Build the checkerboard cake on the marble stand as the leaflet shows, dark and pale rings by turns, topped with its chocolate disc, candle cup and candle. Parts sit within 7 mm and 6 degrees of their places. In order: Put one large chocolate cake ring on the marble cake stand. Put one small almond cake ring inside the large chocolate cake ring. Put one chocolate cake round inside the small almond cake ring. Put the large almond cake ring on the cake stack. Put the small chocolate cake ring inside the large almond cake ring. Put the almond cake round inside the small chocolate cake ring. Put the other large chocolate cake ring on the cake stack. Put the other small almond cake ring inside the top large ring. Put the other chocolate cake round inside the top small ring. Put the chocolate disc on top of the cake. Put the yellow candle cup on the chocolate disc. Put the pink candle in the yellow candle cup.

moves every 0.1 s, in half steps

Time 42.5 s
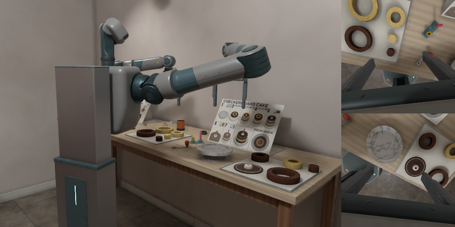C509 R572543590500600500590500456128e573490506 L498555691500600500590500456128e416500709

R496498498 L496498498
B499496496
B498487485
B496474470
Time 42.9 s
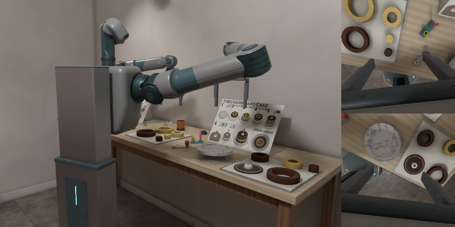C509 R574543585501600499589499453128e574490502 L504555688500600500588500453128e420500708

B493462457
B491452447
R506502490 B490447440
B489445437
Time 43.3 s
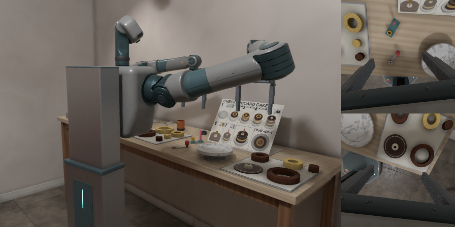C509 R592543546500600500580500440128e577490468 L540555659500600500580500440128e456500695

B489448440
B491454447
L492498506 B493462456
B495473469
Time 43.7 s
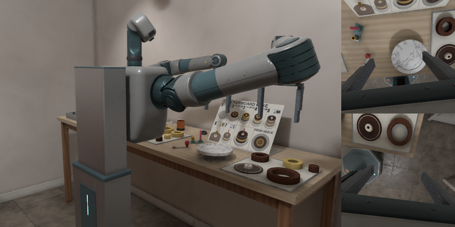C509 R602543509500600501570500429128e576489433 L566555629499600500570501429128e491500675

B498487484
hold
hold
hold
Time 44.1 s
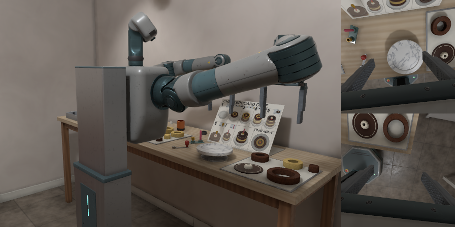C509 R601543507500600500569500428128e575489427 L568555627500600500569500428128e497500672

hold
hold
hold
hold
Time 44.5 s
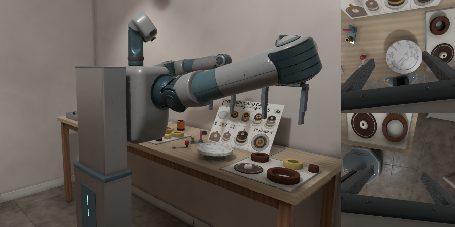C509 R602543505500600500569500428128e574490426 L569555626500600500569501427128e498500671

hold
hold
hold
hold
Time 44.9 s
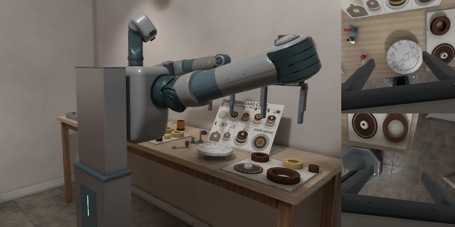C509 R602543506500600500569500428128e574490427 L568555626500600500569500428128e497500671

hold
R504518510500500500460 L484506520500500500460
R510538524500500500460 L473514543500500500460
R519560538500500500460 L461522565500500500460
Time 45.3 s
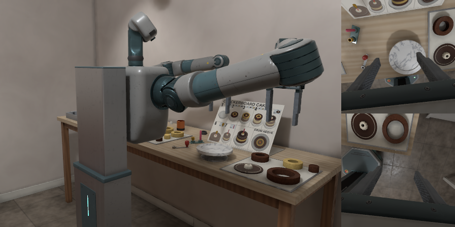C509 R603547508500600500569500428088e576491428 L566556630500600500569500428088e495501673

R525570545500500500462 L456528575500500500460
R527576547e543510537 L452530581500500500460
R529578547e535480541 L450530583500500500460
R527578547e533464547 L448530585500500500463
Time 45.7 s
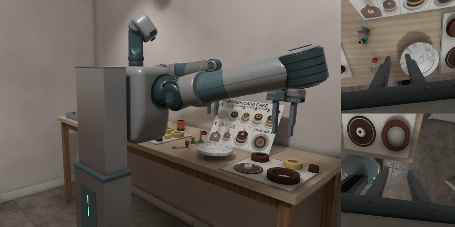C509 R609560516499600500569500428050e584494434 L559562643500600500569500427024e485505682

R529582551e537460555 L444530587
R531586553e540442573 L444532591
R535590555e542422595 L442534595
R537596559e548430609 L440538601
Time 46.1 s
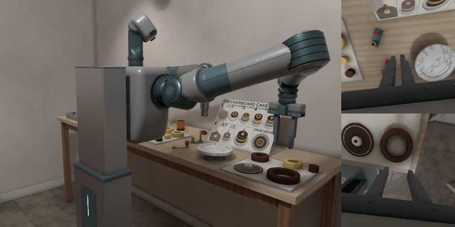C509 R614575525499600499569500428050e590484445 L550567659500600500569500427012e473509689

R537602563e556460615 L434540609
R535606559 L432542615
R531604551 L430542617
R521590536 L428542617
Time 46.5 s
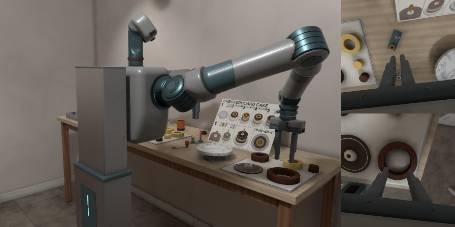C509 R620593534499600499569500428050e599480463 L539575678500600500569500427012e458514696

R510572520 L428542617
R502544508 L426544618
L428544619
L428544619e430516511
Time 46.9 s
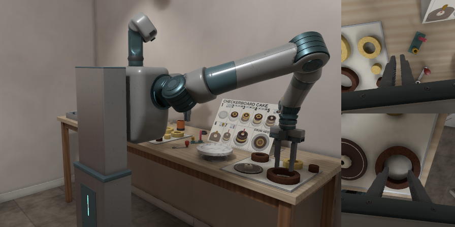C509 R621601536499600500569500428050e603483469 L527582698500600500569500427012e443518699

R498498500500500498500 L428546617
R498498500 L434550611
L442556597
L459560567
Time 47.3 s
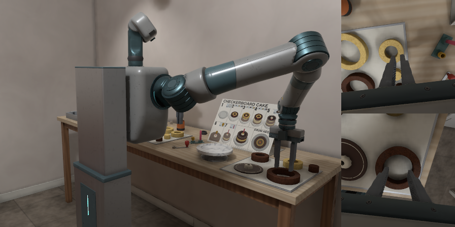C509 R621601536500600500569500428050e603483470 L516591716500600499569500427012e433522700

L477558536
L490540514
hold
hold
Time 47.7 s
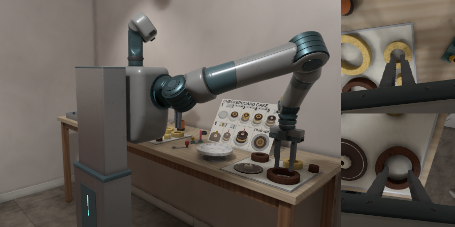C509 R621601536500600500569500428050e603483470 L515598719500600500569500427012e432525700

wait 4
R498496498 L496498498
hold
hold
hold
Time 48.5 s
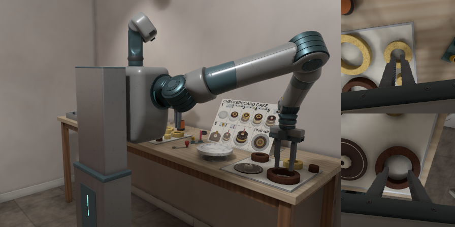C509 R621600536500600500569500428050e603483469 L514598719500600500569500427012e431525700

hold
R498518500
R498536500
R498548500
R498544500
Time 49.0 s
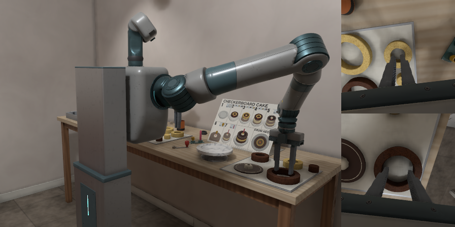C509 R621605536500600500569500428050e604485472 L514598719500600500569500427012e431525700

R496528500
hold
R496502500
hold
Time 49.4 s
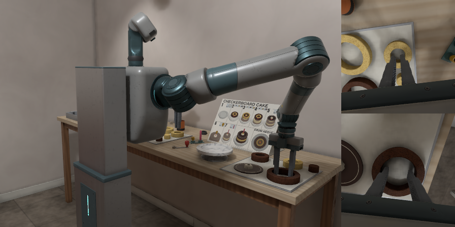C509 R621609536500600500569500428050e605486473 L514598719500600500569500427012e431525700

hold
hold
R498498498500500500518
R498498498
hold
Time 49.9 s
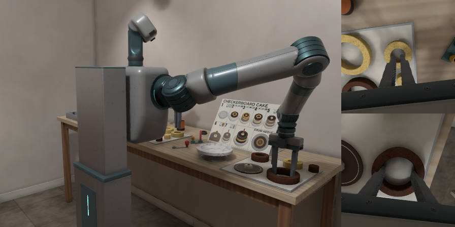C509 R621609536500600500569500428067e605486473 L514598719500600500569500427012e431525700

hold
R498492498 L498506498
R498482498 L498522498
R498468500 L496538498500500498500
R498454500 L496548500
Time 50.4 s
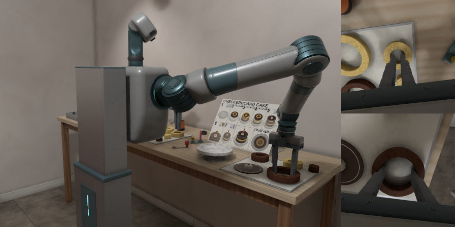C509 R621607536500600500569500428067e605485472 L514601719500600500569500427012e431527700

R494440504 L496548500
R486426512 L496542500
R471420533 L498530500
R449420559 L498516500
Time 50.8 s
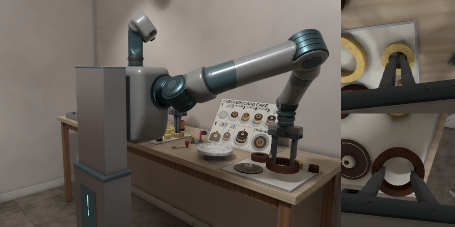C509 R619596538500600500569500428067e602480470 L514608719500600500569500427012e431530700

R430426581500500500500
R418436596
R412448604
R408464606
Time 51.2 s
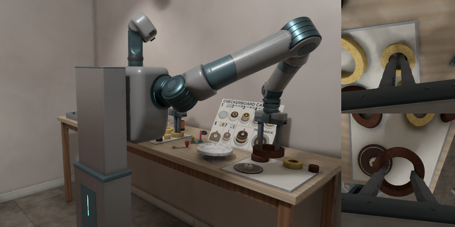C509 R607585553501600500569499428067e601469483 L514609719500600500569500427012e431531700

R406476608e510478614
R406486610e518506610
R406494610e520518612
R406498610e516524618
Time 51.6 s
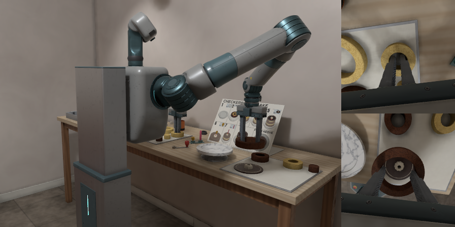C509 R591582571501600499569499428066e602467502 L514609719500600500569500427012e431531700

R406500612e509522624
R404500612e510540620
R408504608e526586607
R422508592e540618579
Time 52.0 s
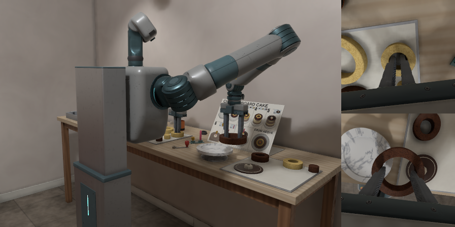C509 R576582590501600499569499428066e604472523 L514609719500600500569500427012e431531700

R451508557e533602547
hold
hold
hold
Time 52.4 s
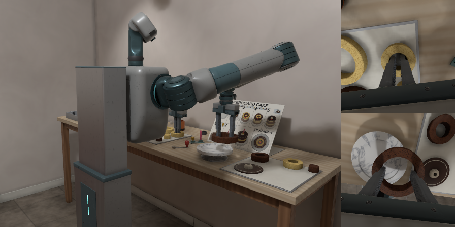C509 R570584597500600500569499428066e608484528 L514609719500600500569500427012e431531700

R498498498
hold
hold
hold
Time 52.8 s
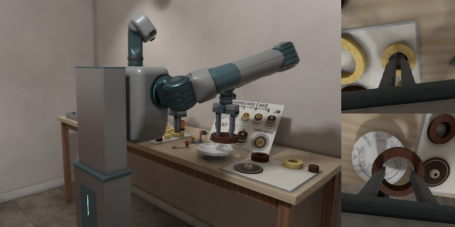C509 R570584597500600500569500428066e608485528 L514609719500600500569500427012e431531700

hold
R500498496 L500496496
R500498496
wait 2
R500498496 L502498496
R502498490 L508498494 B500501502
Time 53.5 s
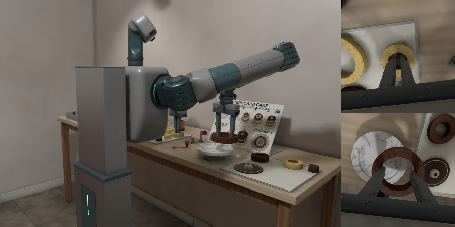C509 R570584597500600500569500428066e608485528 L514609719500600500569500427012e431531700

R508498482500502500500 L518498488500502500500 B501503505
R511498472500504500500 L530498479500504500500 B501505509
R517498462500506500500 L541498471500506500500 B502507512
R523498452500508500500 L553498463500508500500 B502509515
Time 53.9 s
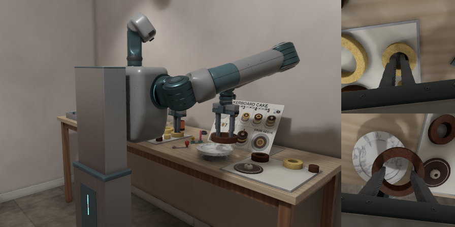C509 R569584598500600500570500428066e608485529 L513609719500600500569500428012e430531701

R527496441500510500500 L563498457500508500500 B503511518
R531496433500510500500e514512422 L573498450500510500500 B503512520
R535498427500510500500e514516414 L579498448500510498500 B503512522
R536498425500510500500e514518410 L583498446500512498500 B503512523
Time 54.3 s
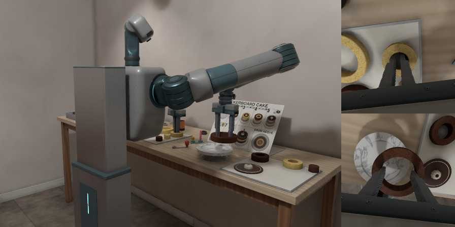C509 R569584599500600501570501428066e609486529 L512609720500600500570500428012e429532703

R536498423500512500500e510516410 L585498444500512500500 B503513523
R534498425500512500500e508516412 L583498444500512500500 B503513521
R533498429500510500500e504514416 L579498448500510500500 B502512520
R531498433500510500500e502516422 L571498453502510500500 B502510519
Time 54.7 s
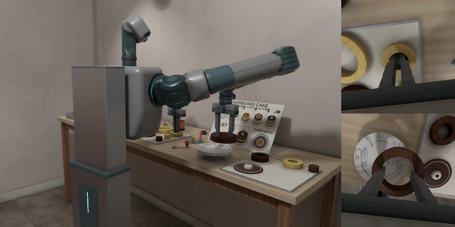C509 R569584599499600501570501428066e609488528 L512609720500600499569500428012e429532704

R527498439498508498500e505516430 L563496457502508500500 B502509517
R523498448498508498500 L553496463502506500500 B502508513
R517498462 L543498471500506498500 B502506510
R511498474500504500500 L530498481 B501504507
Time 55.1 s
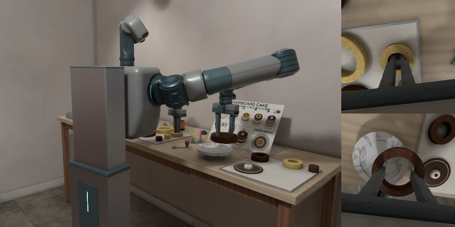C509 R569584598500600501569500428066e608491526 L513609719500600500569500428012e429533704

L516498490
R502498492
L500498496500500500500
hold
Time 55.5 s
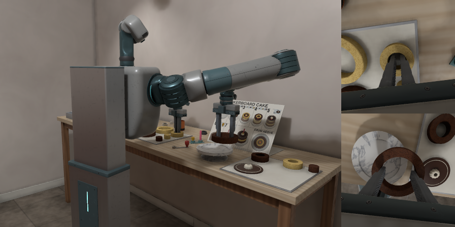C509 R570584597500600501569501428066e608491525 L514609719501600500569500428012e430533704

hold
hold
hold
hold
R482508516e497484540
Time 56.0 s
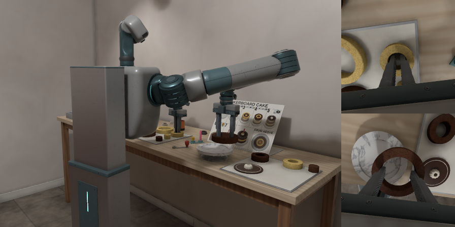C509 R570584597500600501569501428066e608491525 L514609719500600500569500428012e430533704

R469518535e492468574
R453530555e484450612
R447540563e479458630
R453544553e482482614
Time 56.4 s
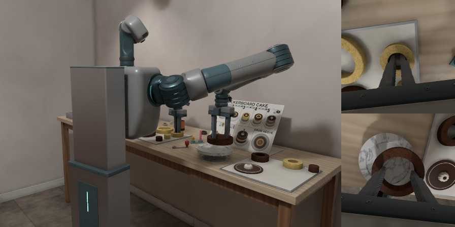C509 R564589604500600500569500428066e606485540 L514609719500600500569500428012e430533704

R465546537500500500500e490506586
R480532518e497516548
R490516506
hold
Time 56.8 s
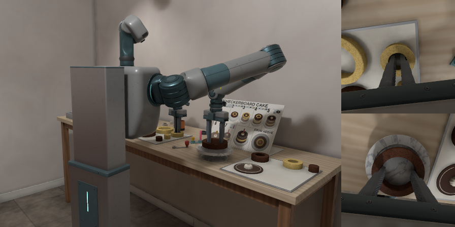C509 R559595609500600500569500428066e604486551 L514609719500600500569500428012e430533704

hold
hold
hold
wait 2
R496496500
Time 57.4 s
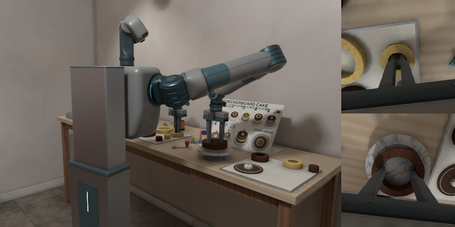C509 R559595609500600500569500428066e605486550 L514609719500600500569500428012e430533704

hold
hold
hold
hold
R500502498
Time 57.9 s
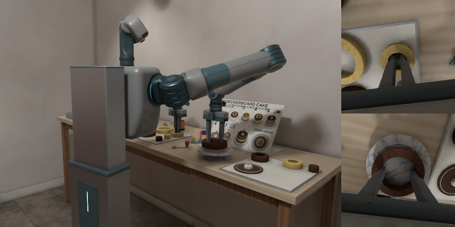C509 R559595610500600500569500428066e604486551 L514609719500600500569500428012e430533704

R500506498
R500510498
R498512498
R498512498
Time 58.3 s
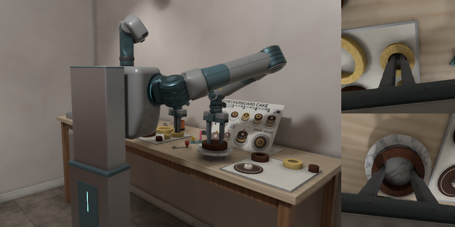C509 R559597609500600500569500428066e605487551 L514609719500600500569500428012e430533704

R498510498
R498504500500500498500
hold
hold
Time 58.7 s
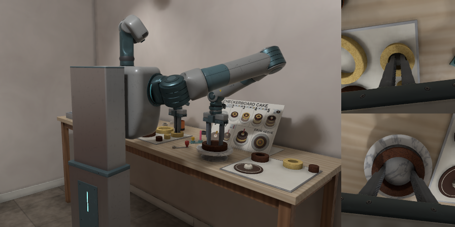C509 R559598610500600500569500428066e605487552 L514609719500600500569500428012e430533704

hold
R498500498500500500490 L498498498500500500509
hold
hold
hold
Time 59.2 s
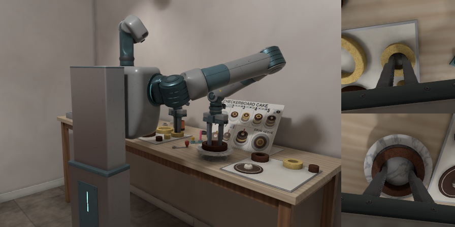C509 R559598609500600500569500428056e605487552 L514609719500600500569500428019e430533704

R498496498 L498496498
R498482498 L498488498
R500466498 L498474498
R510446494500504500500 L498460500
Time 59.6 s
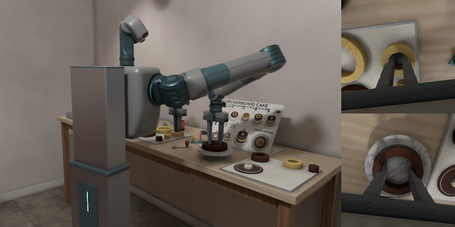C509 R560595609500600500569500428056e604486551 L514607719500600500569500428019e430532704

R524436486500508500500 L500448498
R555442471500512500500e496464426 L504434488
R587458454500514500500e502480400 L509424472
R609474442500516500500 L521418444
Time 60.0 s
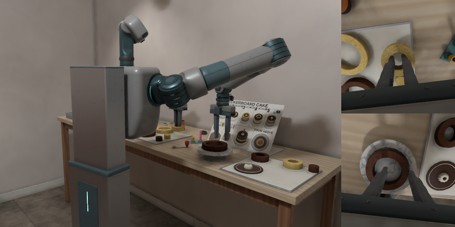C509 R570586605500600500564500423056e604480539 L515597717501600500569499428019e430527704

R619486438500516500500 L532422415
R623492435498516500500 L542432391
R623496435498516498500 L546442381
R623498435498516498500e502546404 L547456375
